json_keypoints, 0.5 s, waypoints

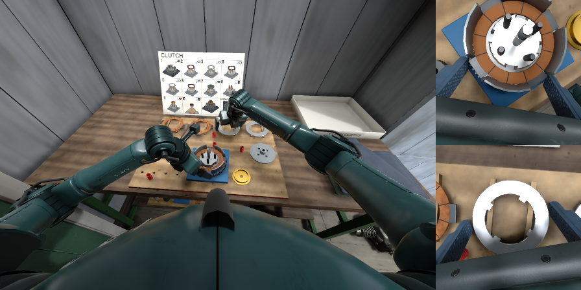R 634 -54 32, 41 11 -91, 24 -97 -1, 110. L 396 66 56, 28 -32 -90, -76 -65 0, 108. Base. Head 0 49. Camera 107 0 496, 66 0 -75, 0 -100 0
{"right": {"points": [585.4, -66.8, 140.8, 619.2, 9.2, 32.6, 649.7, -117.1, 31.5]}, "left": {"points": [362.8, 104.9, 164.8, 348.0, 24.3, 56.4, 444.5, 107.8, 56.2]}, "base": [0.0, 0.0, 0.000], "head": [-0.002, 0.851]}

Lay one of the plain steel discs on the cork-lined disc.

{"right": {"points": [585.4, -66.7, 142.8, 620.7, 2.9, 34.5, 648.2, -110.8, 33.5]}, "left": {"points": [363.8, 105.0, 167.0, 347.2, 23.6, 58.8, 445.4, 108.7, 57.7]}, "base": [-0.1, 0.0, 0.000], "head": [0.000, 0.851]}
